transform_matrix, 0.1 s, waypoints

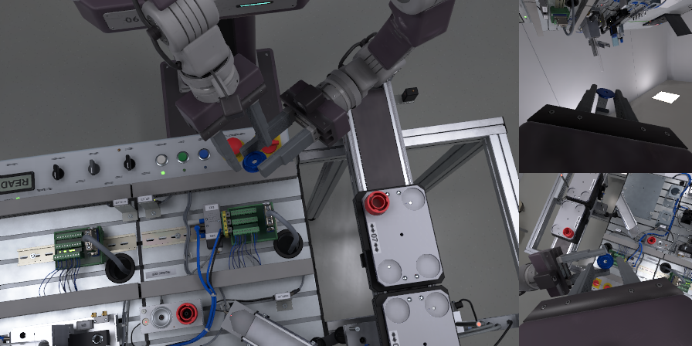R 430 45 343, 35 22 -91, 54 -84 0, 50. L 438 57 314, 53 -85 0, 76 48 43, 39. Camera 680 29 1114, -26 3 -96, 14 99 0
right matrix: 0.761 0.543 0.355 0.430 0.494 -0.840 0.225 0.045 0.420 0.004 -0.908 0.343; gripper: 0.050
left matrix: 0.367 0.762 0.533 0.438 0.231 0.480 -0.846 0.057 -0.901 0.434 0.000 0.314; gripper: 0.039

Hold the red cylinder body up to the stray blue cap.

right matrix: 0.762 0.543 0.353 0.423 0.494 -0.840 0.224 0.041 0.418 0.004 -0.909 0.360
left matrix: 0.484 0.695 0.533 0.438 0.305 0.437 -0.846 0.057 -0.820 0.572 -0.001 0.314; gripper: 0.000
